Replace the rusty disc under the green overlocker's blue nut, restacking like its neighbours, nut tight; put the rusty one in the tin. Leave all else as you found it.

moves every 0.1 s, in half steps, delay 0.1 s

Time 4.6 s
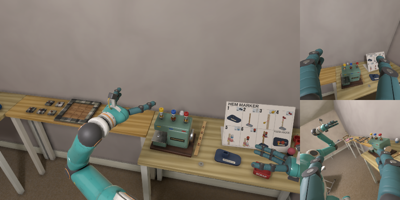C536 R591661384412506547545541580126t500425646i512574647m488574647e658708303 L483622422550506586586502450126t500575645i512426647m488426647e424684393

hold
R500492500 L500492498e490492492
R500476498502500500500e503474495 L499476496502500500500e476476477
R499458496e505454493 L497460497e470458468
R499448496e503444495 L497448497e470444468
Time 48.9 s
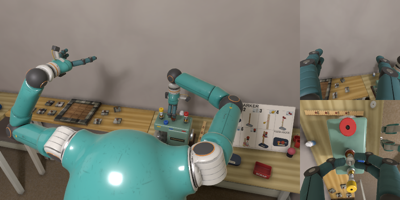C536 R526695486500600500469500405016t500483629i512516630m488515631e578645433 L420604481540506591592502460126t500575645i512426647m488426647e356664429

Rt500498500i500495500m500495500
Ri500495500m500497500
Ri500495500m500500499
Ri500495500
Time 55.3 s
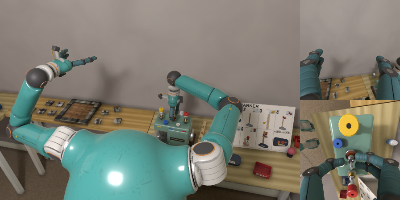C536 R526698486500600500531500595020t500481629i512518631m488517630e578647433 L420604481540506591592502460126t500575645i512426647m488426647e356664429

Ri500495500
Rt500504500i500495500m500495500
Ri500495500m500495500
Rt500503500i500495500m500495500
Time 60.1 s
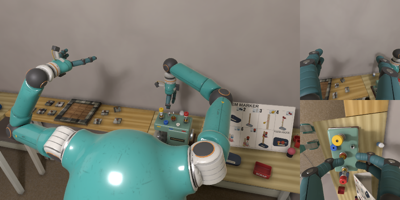C536 R524685491500600501531500595024t500479629i512520630m488520630e571639437 L420604481540506591592502460126t500575645i512426647m488426647e356664429

R520508459
R514516470
R507526484e517508492
R503534495
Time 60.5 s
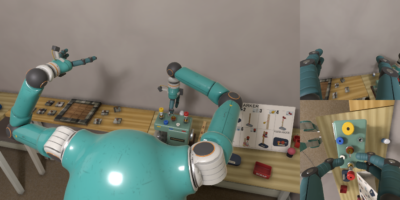C536 R526688486500600500531500595024t500479629i512520630m488520630e578641433 L420604481540506591592502460126t500575645i512426647m488426647e356664429

R500544500
R498550500
R500546500
R500532500
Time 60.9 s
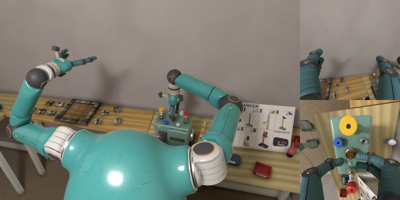C536 R526698486500600500531500595025t500479629i512520630m488520630e578646433 L420604481540506591592502460126t500575645i512426647m488426647e356664429

R500522500
R500512500
R500506500
hold
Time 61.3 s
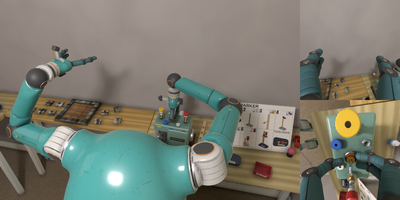C536 R526701486500600500531500595025t500479629i512520630m488520630e578648433 L420604481540506591592502460126t500575645i512426647m488426647e356664429

hold
Rt500505500i500496500m500496500
Rt500506500m500495500
Ri500495500
Rt500503500i500495500m500495500
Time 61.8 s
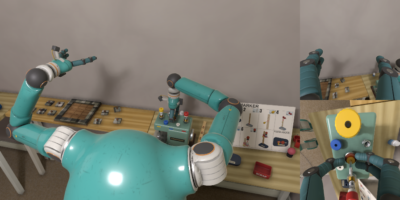C536 R526701486500600500531500595016t500484629i512517630m488516631e578648433 L420604481540506591592502460126t500575645i512426647m488426647e356664429

Rt500502500i500495500m500495500
Rt500503500i500495500m500495500
Rt500498500i500495500m500495500
Rt500500499i500500499m500499499
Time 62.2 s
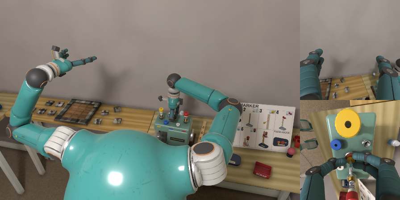C536 R526701486500600500531500595011t500485630i512513631m488512631e578648433 L420604481540506591592502460126t500575645i512426647m488426647e356664429

Rt500503497i500499498m500499498
Rt500506497i500498498m500498498
R500496498
R500482500i500496498m500496498
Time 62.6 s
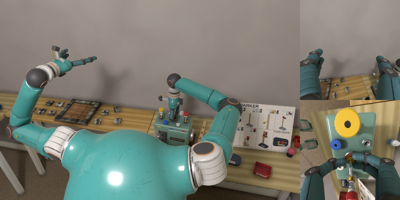C536 R526701486500600500531500595010t500486628i512513630m488512630e578648433 L420604481540506591592502460126t500575645i512426647m488426647e356664429

R500466500i500495498
R500452500m500495498
R500446500
R500452500
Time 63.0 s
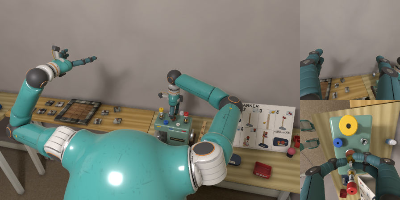C536 R526693486499600500531500595010t500486629i512513631m488512631e578643433 L420604481540506591592502460126t500575645i512426647m488426647e356664429

R500464502
R511474506
R521480514
R535490521
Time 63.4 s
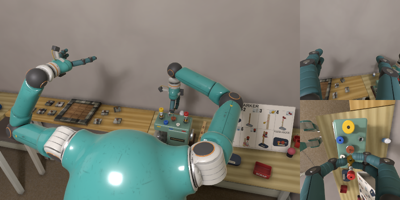C536 R528685487499600500531500595010t500486629i512513631m488512631e578640433 L420604481540506591592502460126t500575645i512426647m488426647e356664429

R544498525
R540508524
R529518518e505500497
R514532509
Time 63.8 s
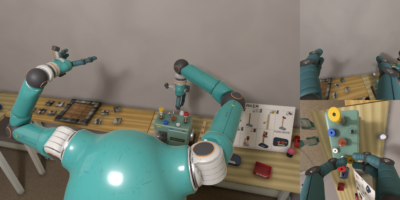C536 R536686492499600500531500595010t500486629i512513631m488512631e580640432 L420604481540506591592502460126t500575645i512426647m488426647e356664429

R505544503
R500562498
R500570498
R500562500
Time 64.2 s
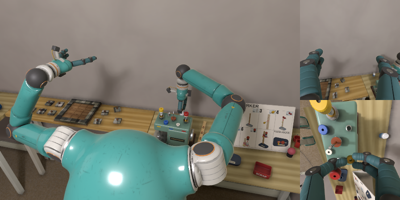C536 R537697492500600500531500595010t500486629i512513631m488512631e580646432 L420605481540506591592502460126t500575645i512426647m488426647e356664429

R500546500
R500528500
R500514500t500502499i500496498m500497498
R500506500500502500500t500501500i500499500m500499500
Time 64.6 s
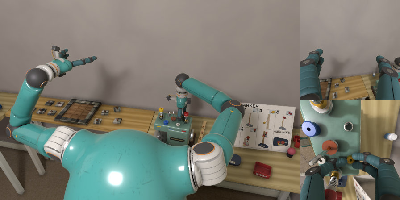C536 R537706493500600500531500595010t500485629i512513631m488512631e580650432 L420604481540506591592502460126t500575645i512426647m488426647e356664429

Rt500499500i500501500m500501500
Rt500498500i500503500m500503500
R500502500500498500500t500497500i500504500m500504500
Rt500496500i500505500m500505500
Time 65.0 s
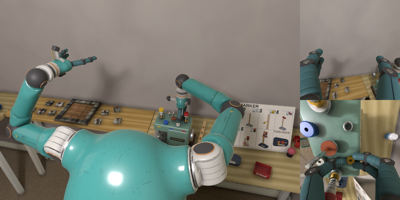C536 R537706492500600500531500595014t500483629i512514630m488514630e580650432 L420605481540506591592502460126t500575645i512426647m488426647e356664429

Rt500495500i500507500m500507500
Rt500497500i500507500m500507500
Rm500505500
R500496500m500502500
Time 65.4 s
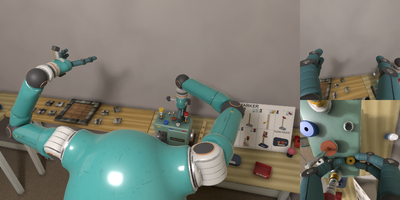C536 R537706492500600500531500595024t500479629i512520630m488520630e580650432 L420604481540506591592502460126t500575645i512426647m488426647e356664429

R500478500i500502501
R498456500i500499500m500499500
R500434500i500498500
R500424500e499454504
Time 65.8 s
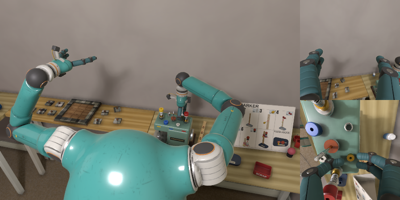C536 R537700492500600500531500595025t500479629i512522631m488521630e580646432 L420604481540506591592502460126t500575645i512426647m488426647e356664429

R500432500
R498450500t500495500i500504500m500505500
R491468496
R479480488
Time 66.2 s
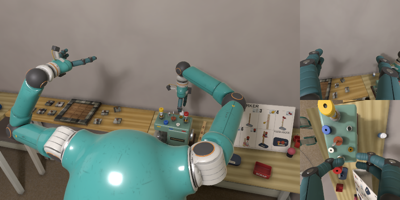C536 R536686492500600500531500595030t500476629i512523630m488523630e580639432 L420604481540506591592502460126t500575645i512426647m488426647e356664429

R465490479
R456498475
R460508476
R471516482
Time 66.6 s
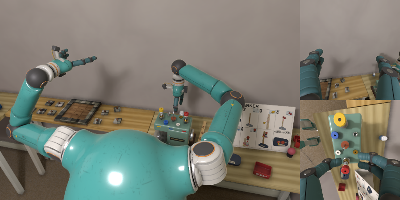C536 R529685488500600500531500595034t500474629i512525630m488525630e578640433 L420604481540506591592502460126t500575645i512426647m488426647e356664429

R486526491
R495538497
R500550500
R500554500
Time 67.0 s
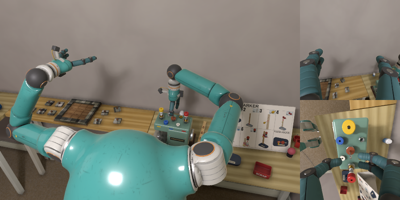C536 R526693486500600500531500595034t500474629i512525630m488525630e578644433 L420604481540506591592502460126t500575645i512426647m488426647e356664429

R500548500
R500536500
R500522500
R500514500
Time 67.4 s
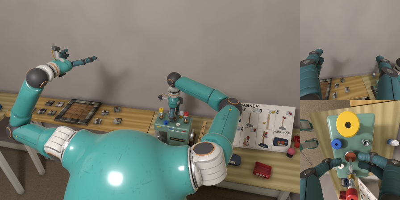C536 R526702486500600500531500595034t500474629i512525630m488525630e578648433 L420604481540506591592502460126t500575645i512426647m488426647e356664429

hold
hold
Rt500505500i500496500m500496500
Rt500506500i500495500m500495500
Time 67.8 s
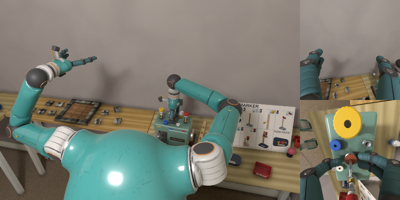C536 R526702486500600500531500595034t500474629i512525630m488525630e578649433 L420604481540506591592502460126t500575645i512426647m488426647e356664429

hold
Ri500495500m500495500
Rt500502500i500495500m500495500
Ri500495500
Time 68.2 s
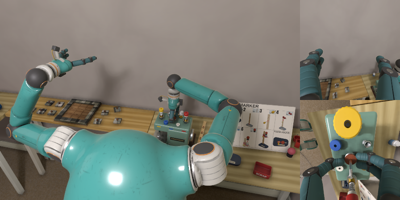C536 R526702486500600500531500595022t500480629i512518630m488519630e578649433 L420604481540506591592502460126t500575645i512426647m488426647e356664429

Rt500503500i500495500m500495500
Rt500499500i500499500m500500501
Rt500500499i500499499m500499499
Rt500502498i500498498m500498498
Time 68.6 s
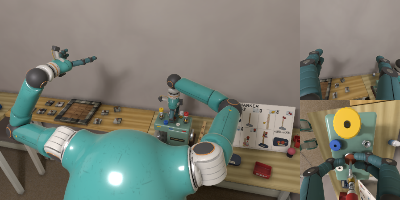C536 R526702486500600500531500595019t500480629i512516631m488517631e578649433 L420604481540506591592502460126t500575645i512426647m488426647e356664429

R500498498t500502499
R500482500t500503499i500497499m500497499
R500464500e500474502
R500448500i500496499
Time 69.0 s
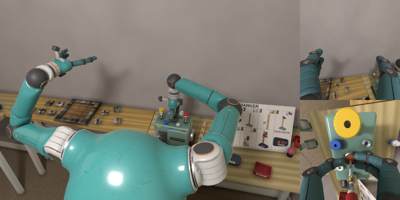C536 R526700486500600500531500595019t500481629i512516630m488517630e578646433 L420605481540506591592502460126t500575645i512426647m488426647e356664429

R500440500t500504499m500496499
R500448500
R502460500
R511462495500498498500t500504498
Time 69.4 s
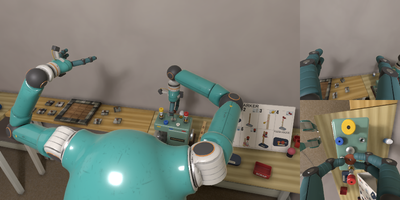C536 R526688486500600500531500595019t500480630i512516631m488516631e578641433 L420604481540506591592502460126t500575645i512426647m488426647e356664429

R526462488500494498500
R552472474502490498500
R577486460501488496500
R592502453501488496500
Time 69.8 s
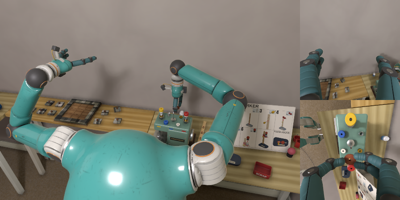C536 R534682482501600501526499597019t500480630i512516631m488516631e587638428 L420605481540506591592502460126t500575645i512426647m488426647e356664429

R594514452501488496500e576498436
R592524453501488496500
R590532455499488496500
R590540455499488496500
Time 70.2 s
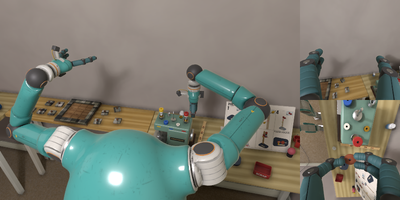C536 R557687470505600502516497599019t500480630i512516631m488516631e602639413 L420605481540506591592502460126t500575645i512426647m488426647e356664429

R588542456501488496500
R588544456501488496500
R588546454501488496500
R587546456501488496500
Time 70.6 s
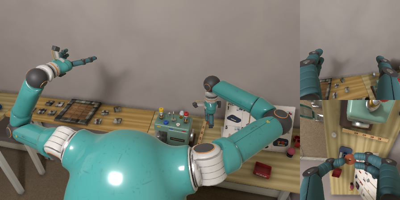C536 R574695462507600504508496600019t500480630i512516631m488516631e613640397 L420604481540506591592502460126t500575645i512426647m488426647e356664429

R587546456501488496500e532486421
R588546456501488496500
R588544454501488496500
R586546454502488498500
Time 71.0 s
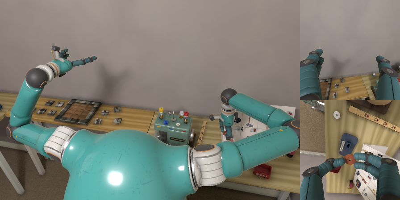C536 R593705452510599506498494600019t500480630i512516631m488516631e619637380 L420604481540506591592502460126t500575645i512426647m488426647e356664429

R587544456502488498500
R588544456501488496500
R588546454501488496500
R586546454501488496500
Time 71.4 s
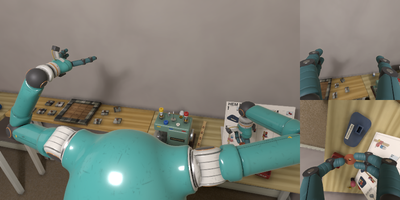C536 R612715443512599508489493599019t500480630i512516631m488516631e620634368 L420604481540506591592502460126t500575645i512426647m488426647e356664429

R585544457501490496500
R577540460501490496500
R566534465502490498500
R548526475502494498500
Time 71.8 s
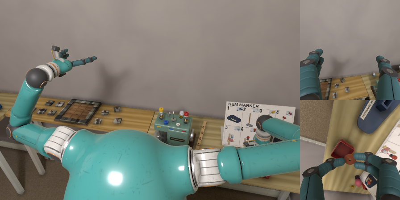C536 R629724434514598510481493598019t500480630i512516631m488516631e620632361 L420604481540506591592502460126t500575645i512426647m488426647e356664429

R529516483500496498500
R513508493
hold
hold
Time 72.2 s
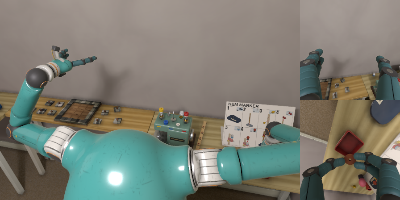C536 R635727431515598511478493597019t500480630i512516631m488516631e620632361 L420604481540506591592502460126t500575645i512426647m488426647e356664429

Rt500505496i500497499m500498499
R500502502
R501514504
R501530506
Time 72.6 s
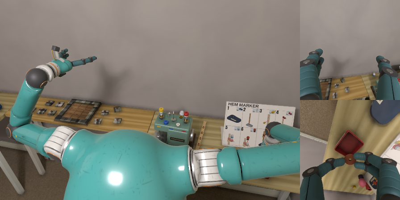C536 R635727431515598511478493597019t500481629i512516631m488517631e620633361 L420604481540506591592502460126t500575645i512426647m488426647e356664429

R501544506
R501548504502500500500e502524518
R500542502
R498532502t500503499i500497499
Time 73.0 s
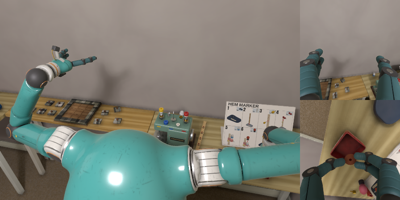C536 R635737432515598511478492597019t500481629i512516631m488517631e621638365 L420605481540506591592502460126t500575645i512426647m488426647e356664429

R502516500t500501500i500499500m500499500
Rt500499500i500501500m500501500
R500502498t500498500i500503500m500503500
Rt500496500i500504500m500504500
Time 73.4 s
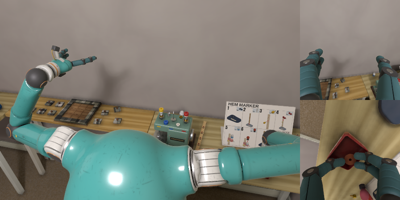C536 R636739433515598512478492597020t500480629i512517631m488517631e621640365 L420604481540506591592502460126t500575645i512426647m488426647e356664429

Ri500504500m500504501
Rm500504501
Rm500504501
Rt500499500
